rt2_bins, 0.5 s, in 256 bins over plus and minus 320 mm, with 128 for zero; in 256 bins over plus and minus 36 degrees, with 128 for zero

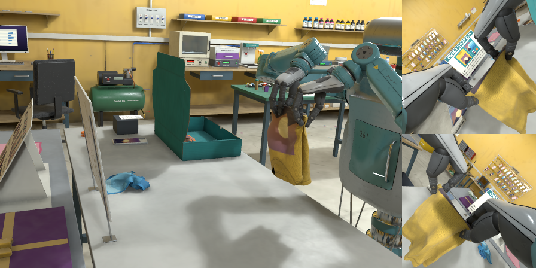R 488 -31 328, 20 7 -98, 93 31 21, 5, tips 15 32 125, 21 52 126, 4 52 126. L 497 92 328, 19 -8 -98, -92 33 -21, 4, tips 14 -31 125, 21 -50 125, 3 -50 125. Base. Camera 1131 973 568, -35 -90 -27, -94 35 5

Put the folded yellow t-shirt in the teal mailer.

0 128 128 128 128 128 128 255 128 128 128 128 128 128 128 128 128 128 128 128 128 128 128 255 128 128 128 128 128 128 128 128 128 127 103 128
